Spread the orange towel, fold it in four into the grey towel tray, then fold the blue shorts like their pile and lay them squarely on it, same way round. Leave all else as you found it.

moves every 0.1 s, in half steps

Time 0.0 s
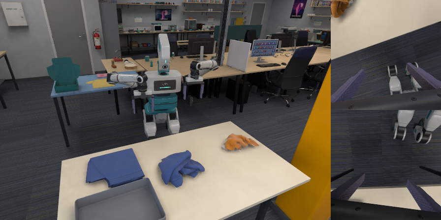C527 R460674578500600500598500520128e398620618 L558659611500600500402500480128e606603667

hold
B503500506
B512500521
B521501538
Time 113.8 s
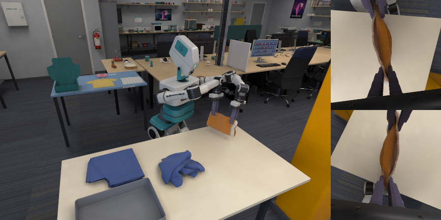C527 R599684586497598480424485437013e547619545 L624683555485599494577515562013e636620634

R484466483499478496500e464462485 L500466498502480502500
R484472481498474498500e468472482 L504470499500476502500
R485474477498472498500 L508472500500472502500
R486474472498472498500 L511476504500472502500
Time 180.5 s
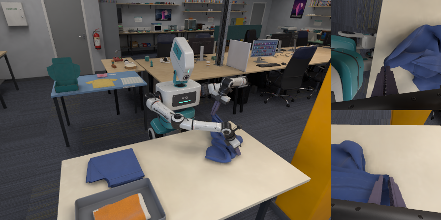C527 R627717510549586517525505403017e522659519 L591675572472596503568522430003e657628624

R498504500500500500492
R498504502
R500506500
R500506500500500500503
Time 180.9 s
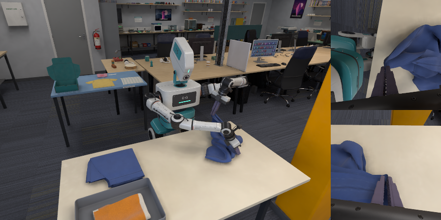C527 R627716511549586517525505403009e521659519 L591675572472596503568522430003e657628624

R500506500500500500497
hold
hold
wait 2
R498506500
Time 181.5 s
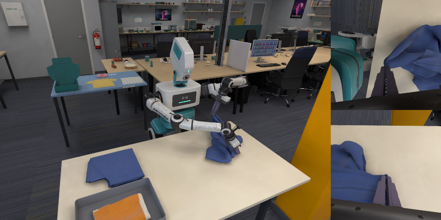C527 R627716511549585517525505403004e521660519 L591675572472596503568522430003e657628624

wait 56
R498504498
hold
R498502498
hold
R498500498
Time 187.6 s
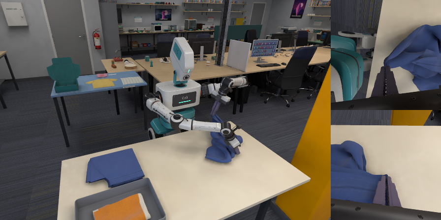C527 R626716511549585517525505403004e521660519 L591675572472596503568522430003e657628624

R498498498
hold
hold
R496488499 L504492499498500500500
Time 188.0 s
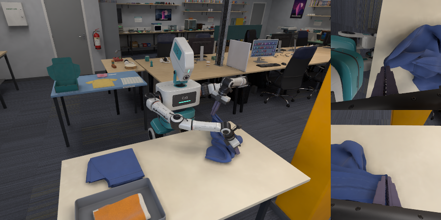C527 R626716511549586517525505403004e520659518 L591675572472596503568522430003e657628624

R489474496 L510484498496498501500
R482458493 L518474496496496503500
R478444492 L521466494495496503500
R472434491 L525458491492494502500
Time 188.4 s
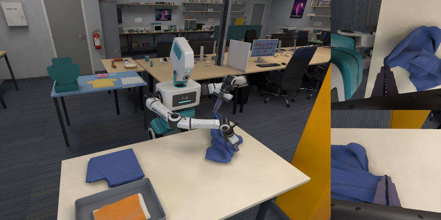C527 R623707509549586517525505403004e516655515 L594669571471596499569521431003e658628628

R465426489 L528454488490494502500
R463424487 L526452487491494504500
R463428487 L522452485491494504500
R461430488500500500500 L519452482490494502500
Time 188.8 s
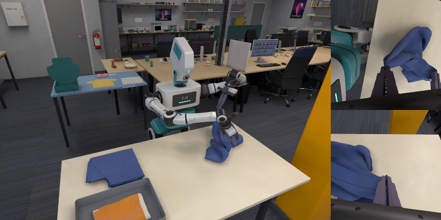C527 R615691507549585517525505403004e509648510 L600659568469594490572517433003e657628631

R458430486500502498500 L514452477490492502500
R458430484501506494500 L509452474488492502500
R456432483500510490500 L509452472489492504500e496486501
R453434481498512490500 L506450470487492505500e495482503
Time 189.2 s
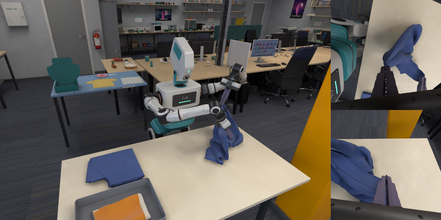C527 R606678504553584515521504402004e498642506 L602649563467593481575514436003e657625631

R451436481498512490500 L506452470486490503500
R449438480498512490500 L506452468486490503500
R449438478498512490500 L505450466485490505500
R447438478498512490500 L505452466485490505500
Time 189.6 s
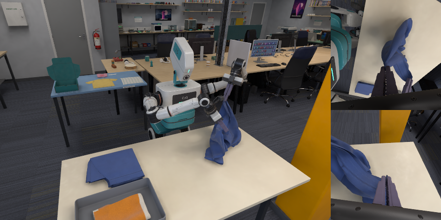C527 R594662499562579506510500401004e484638503 L604637555466588468580509440003e656622630

R445438481500512488500 L505452466487492505500
R443440479500512488500 L503452463486492503500
R444440477498512490500 L502452461486490503500
R444438477498512490500 L505452462485490505500
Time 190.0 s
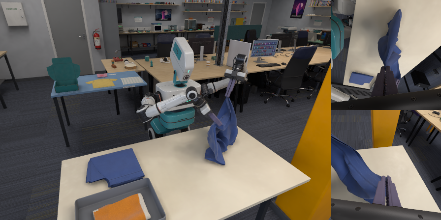C527 R581648494569573499500498400004e470636502 L604626547466584457583506445003e654619626

R444438477498510490500 L505452462485490505500
R446440476498512490500 L504452460486490503500
R446438474498512490500 L504454458486490503500
R446438474498512490500 L504454458485490505500e493484493
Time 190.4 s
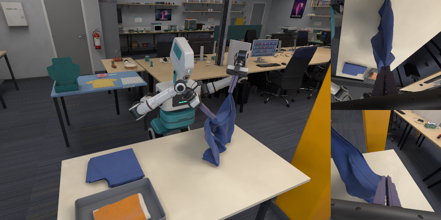C527 R569634489574567491491496400004e459633504 L605616538466578446587503450003e652615623

R448438474498512490500 L504454458485492505500e491484494
R450436474498512488500 L501454455484490503500
R451436471498512488500 L500454451484490503500
R451436469498512490500 L496454452483490506500
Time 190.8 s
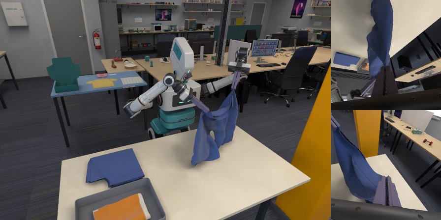C527 R558620483578560483481496402004e451631507 L606606528468570436590501456003e650611620

R451436469498512490500 L496454450483490506500
R453436469498512490500 L493456446485490505500
R452438465498512490500 L491456445485490505500
R452436463498512488500 L492456442482490504500
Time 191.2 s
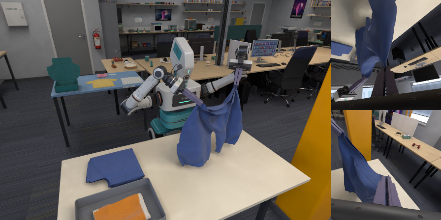C527 R548608476580555476474496404004e447627509 L604597518470562427592500462003e647608615

R454436463498512488500 L490456443482490504500
R454436463498512490500 L488456441485488505500
R454436463496514491500 L488456439485488505500
R455436460496514489500 L485456438483490506500
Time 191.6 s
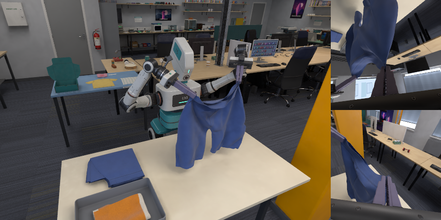C527 R538593468582547468465498406004e446623511 L602588504474552419595500469003e642604608

R455436460498512488500 L485458438482490504500
R460442463498510490500 L488462443484492503500e477482478
R465450468498510492500 L490466451487492505500
R475462477499508494500 L490474463491494504500
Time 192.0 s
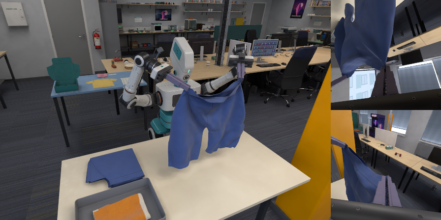C527 R527579459582540459456499410004e447618513 L598578490478541411597500476003e636600602

R483474485497506495500 L493484475492496502500
R490488492497504496500 L499492486
hold
R500498500 L500498502
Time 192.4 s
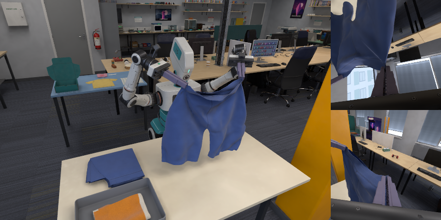C527 R525576457582537457454500411004e447617513 L598576486479538410598500478003e635599600

hold
hold
L500498500500498500500
hold
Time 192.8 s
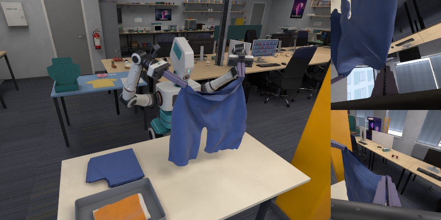C527 R525576457582537457454500411004e447617513 L598576486480537410598500478003e635599600

L500500500
hold
hold
hold
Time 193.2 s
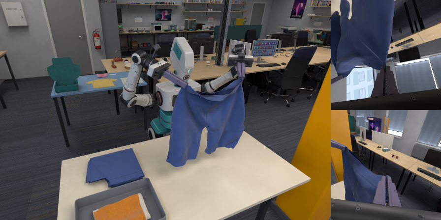C527 R525576457582537457454500411004e447617513 L597576486480538409598500479003e635599600

hold
hold
hold
hold
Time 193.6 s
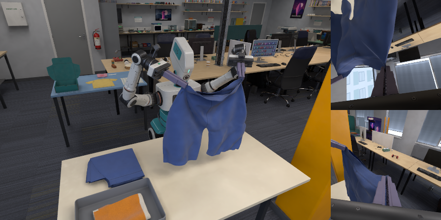C527 R525576457582537457454500411004e447617513 L598576486480538409598500478003e635599600

hold
hold
hold
hold
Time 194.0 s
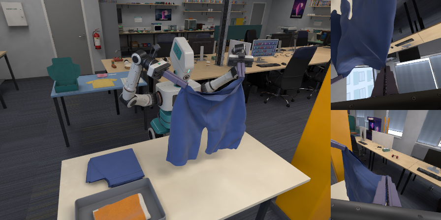C527 R525576457582537457454500411004e447617513 L598576486480538409598500478003e635599600

hold
hold
hold
hold
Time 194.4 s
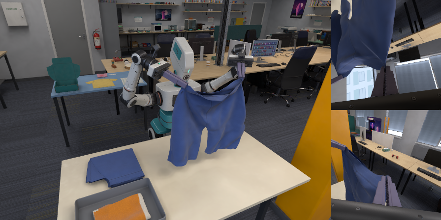C527 R525576457582537457454500411004e447617513 L598576486480538409598500478003e635599600

hold
hold
hold
hold
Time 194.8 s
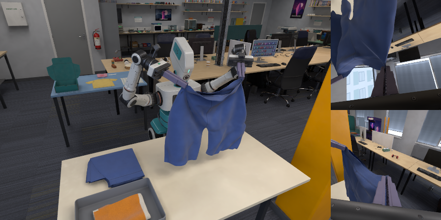C527 R525576457582537457454500411004e447617513 L598576486480538409598500478003e635599600

hold
hold
hold
hold
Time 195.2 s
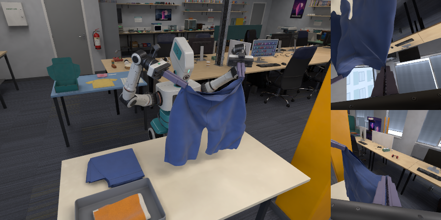C527 R525576457582537457454500411004e447617513 L598576486480538409598500478003e635599600

hold
hold
hold
hold
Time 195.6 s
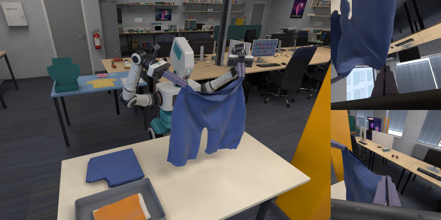C527 R525576457582537457454500411004e447617513 L598576486480538409598500478003e635599600

hold
hold
hold
hold
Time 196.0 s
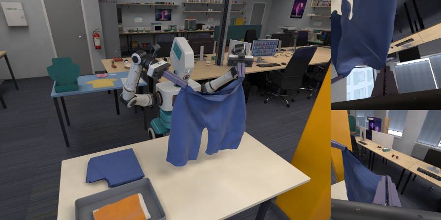C527 R525576457582537457454500411004e447617513 L598576486480538409598500478003e635599600

hold
hold
hold
hold
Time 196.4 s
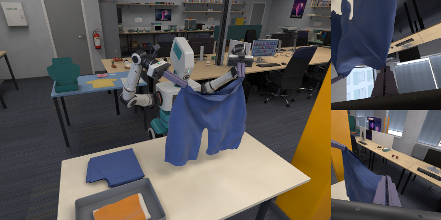C527 R525576457582537457454500411004e447617513 L598576486480538409598500478003e635599600

hold
hold
hold
hold
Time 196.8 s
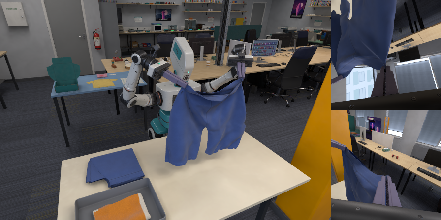C527 R525576457582537457454500411004e447617513 L598576486480538409598500478003e635599600

hold
hold
hold
hold
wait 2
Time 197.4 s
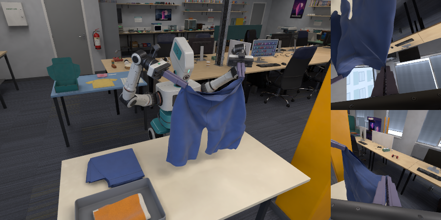C527 R525576457582537457454500411004e447617513 L598576486480538409598500478003e635599600

hold
R505498485500504498500 L508498488496498501500
R510498467497506495500 L516498470494496501500
R515500446494508493500 L525502450490492500500
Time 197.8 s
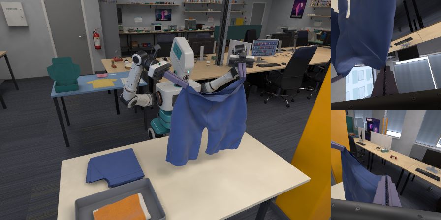C527 R526575454582535455452500412004e448617513 L599576483481536408598500480003e634600598

R516502429494512489500 L530502437486490501500
R524504418493516485500 L538502425484488503500
R528508408491518486500 L544504415482488504500
R533514403491514487500 L544512407486490501500
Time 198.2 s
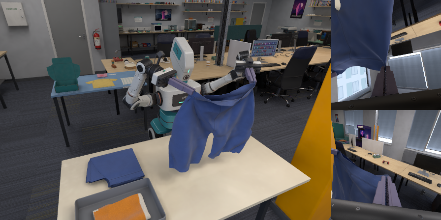C527 R530576438580527446444500417004e452620510 L606576470487527405599500487003e632603591

R535518403494508491500 L544518407490492500500
R536528407 L539528410
R533540420 L535540419
R516554460498502500500 L520554459
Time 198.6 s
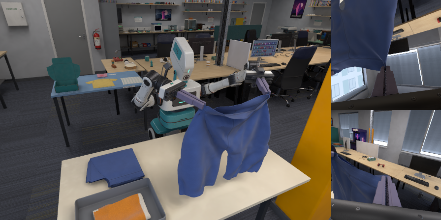C527 R539584416578521442440500420004e466619507 L616583447490522403600500490003e623609576

R496564503498500502500 L501562504500502498500
R479570539499496504500 L484570540501506496500
R476576560499492506500 L475578558505508495500
R473580567500488508500 L472580565507512494500e562518563
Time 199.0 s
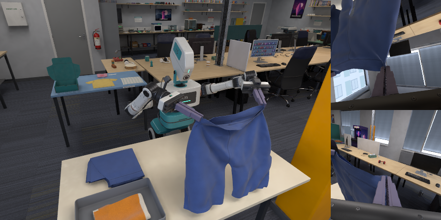C527 R537599421579523443442498419004e452634506 L613599453488522403599497488003e637615585

R473576567500486510500 L472578565509514492500e550518555
R473574567500486512500 L472576563511514492500e541520549
R473574567500484512500e435532530 L472574563511514492500e536520546
R473574567500484512500 L472572565511516492500e534522546
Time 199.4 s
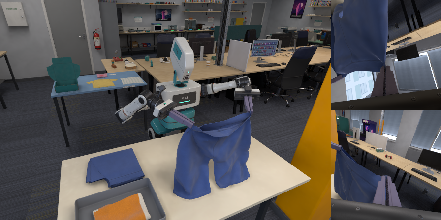C527 R531616435582529451450493413004e436644511 L607616466480529406597493477003e646619597

R471574567500484512500 L473572567511516492500
R471572569501484514500 L473572567510516490500
R470570572501484514500 L471572567510514490500
R468570574500484512500 L472570571511514492500
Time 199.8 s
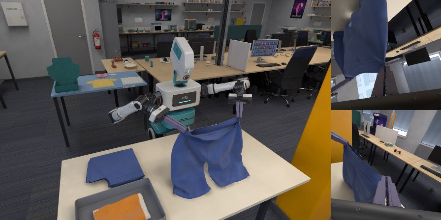C527 R525632450584536460461489409004e423649520 L601632481472536411593488466003e653625606

R468570574500486512500 L472568571511516492500
R466568574501486514500 L470568573510516490500
R467566576501484514500 L471566575508514490500e514516546
R465564579501484514500 L471564577510514490500e512514547
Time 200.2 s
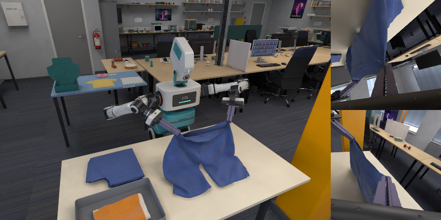C527 R520645464584543467470486406004e411650532 L595645495466542416589485456003e657630616

R463562579501484514500 L473560577510514490500e511518545
R466556572500486512500 L476556570509514492500e508518539
R470548563500488510500 L478548562509512492500
R475536550500490508500 L483536548507508493500
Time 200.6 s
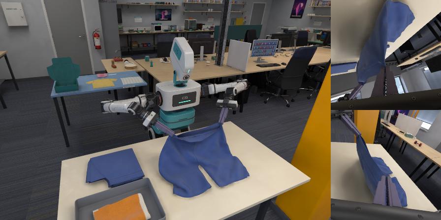C527 R513658479583549475481484403005e403645546 L589658511460549422583483447003e659633625

R481524535502494508500 L489524535505506495500
R489512518501496506500 L495512517
R495506507 L501504506
hold
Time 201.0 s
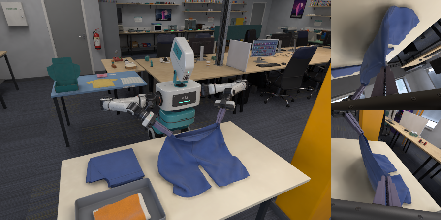C527 R510662485583552478485483403004e401644550 L586662517458552425581483443003e659635627

hold
hold
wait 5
R498500500 L505500497 B499500500
R499500496 L507500494 B497500500
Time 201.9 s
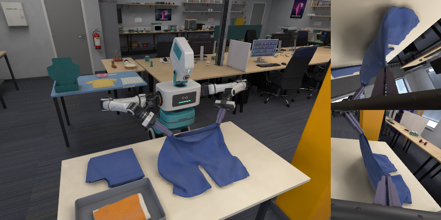C527 R510662485583552479486483402004e401644550 L586662517458552425580483443003e659635627

R500500492 L506498491 B495500500
R502500487 L509498486 B493500500
R505500485 L513498483 B491500500
R507500482 L514498481 B489500500
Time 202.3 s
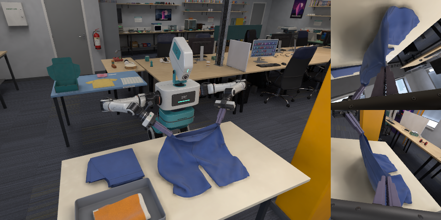C527 R510662485583552479486483402004e401645549 L586662517458552425580483443003e658635628

R508500478 L514498477 B487500500
R509500476 L515498474 B486500500
R509500474 L517498472 B486500500
R509498474 L517498472 B485500500
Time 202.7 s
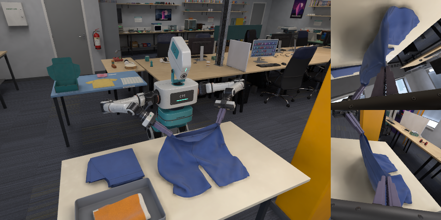C527 R510662485583552479486483402004e402648549 L586662517458552425580483443003e655635630

R509498472 L515498472 B485500500
R509498474 L515498474 B485500500
R509500476 L517498474 B486500500
R510500478 L516498476 B487500500
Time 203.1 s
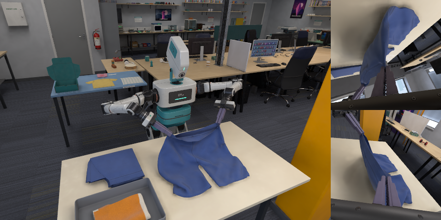C527 R510662486583552479486483402004e403651549 L586662517458552425580483443003e652635632

R506500478 L514498479e495490485 B488500500
R504500481 L512500481 B490500500
R503498485 L511498485 B492500500
R502500489 L510500488 B494500500
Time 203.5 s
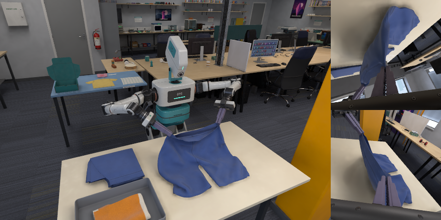C527 R510662486583552479486483402004e404652549 L586662517458552425580483443003e649634634

R501500494 L507498493 B496500500
hold
hold
hold
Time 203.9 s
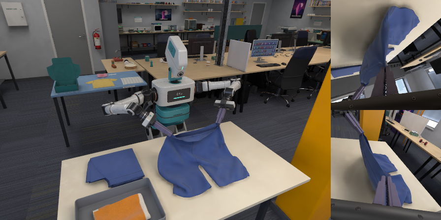C527 R510662485583552479486483402004e404652549 L586662517458552425581483443003e648634634

R500500500500500500500 L500500500500500500500
hold
R498500502500498500500 L500500502498502500500
R497500505497496496500 L500500502496504501500
